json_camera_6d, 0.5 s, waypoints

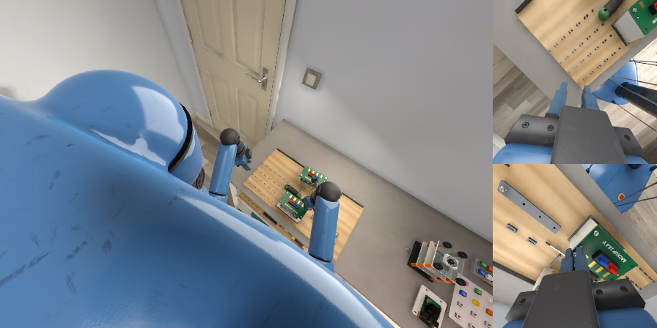R 291 205 774, 0 48 88, -98 16 -8, 7. L 8 4 817, 32 47 82, -5 88 -48, 30. Base. Camera 874, 0 -48 -88
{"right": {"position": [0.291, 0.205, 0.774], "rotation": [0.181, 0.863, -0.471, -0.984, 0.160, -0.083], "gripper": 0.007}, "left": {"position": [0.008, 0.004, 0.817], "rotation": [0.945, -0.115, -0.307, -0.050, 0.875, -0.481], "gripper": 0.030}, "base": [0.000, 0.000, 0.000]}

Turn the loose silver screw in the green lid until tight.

{"right": {"position": [0.291, 0.205, 0.773], "rotation": [-0.015, 0.877, -0.481, -1.000, -0.012, 0.010], "gripper": 0.022}, "left": {"position": [0.008, 0.004, 0.817], "rotation": [0.945, -0.119, -0.305, -0.046, 0.874, -0.483], "gripper": 0.030}, "base": [0.000, 0.000, 0.000]}
